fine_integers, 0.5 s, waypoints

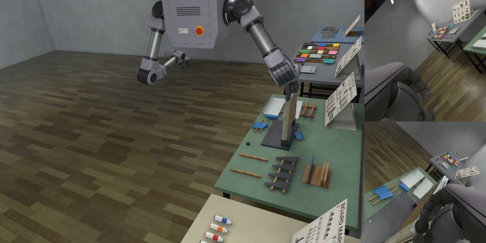R 299 -401 342, -1 -1 -100, 99 15 -1, 36, tips 15 21 125, 23 72 126, 5 72 125, -11 40 66, -27 38 60. L 350 306 435, 26 10 -96, -96 12 -24, 25, tips 15 -27 124, 22 -67 125, 5 -66 125, -11 -40 66, -27 -38 59. Base. Camera -1293 -675 1095, 73 47 -49, 49 -87 -10
29886,-40097,34223,20443,23824,-256,3601,1530,2131,12462,2276,7242,12562,500,7221,12517,-1133,4036,6612,-2708,3779,5965,34982,30556,43481,-19246,21389,-1396,2465,1521,-2678,12396,2223,-6669,12508,500,-6616,12509,-1130,-4002,6574,-2712,-3793,5916,0,0,0

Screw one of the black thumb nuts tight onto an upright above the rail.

29930,-40043,34271,7122,30630,-153,3424,1534,2336,12463,2257,7036,12560,500,7074,12515,-1142,4025,6533,-2711,3778,5974,35023,30569,43469,-19240,21372,-1384,2484,1531,-2664,12384,2226,-6738,12498,500,-6600,12519,-1143,-3993,6574,-2747,-3822,5909,-14,0,-1
